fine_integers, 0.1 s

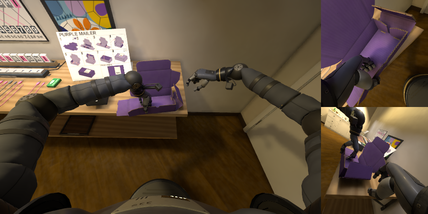R 619 -172 910, 12 41 -90, 37 83 42, 20, tips 15 22 125, 16 71 125, 6 44 75, -10 40 66, -21 39 60. L 516 76 831, -40 2 -92, -89 21 39, 34, tips 18 -35 123, 21 -85 125, 4 -84 125, -13 -85 122, -28 -87 109. Base. Head 0 52. Camera 121 0 1362, 62 0 -79, 0 -100 0
61857,-17204,91027,6117,29711,6803,2004,1496,2214,12459,1551,7081,12544,616,4353,7477,-982,3997,6575,-2098,3920,5956,51623,7620,83120,17551,-21903,-3852,3430,1813,-3502,12294,2074,-8510,12520,396,-8354,12527,-1269,-8519,12185,-2801,-8695,10928,0,0,0,12,9080

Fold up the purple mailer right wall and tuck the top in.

59946,-17273,90007,3655,30097,7085,2011,1486,2231,12458,1535,7073,12543,610,4438,7445,-987,3987,6566,-2070,3919,5960,51066,7726,81481,17258,-21639,-4403,4204,1829,-3667,12252,2451,-10078,12409,404,-8638,12620,-1274,-8538,12181,-2796,-8623,10929,-3,-1,0,-10,9076
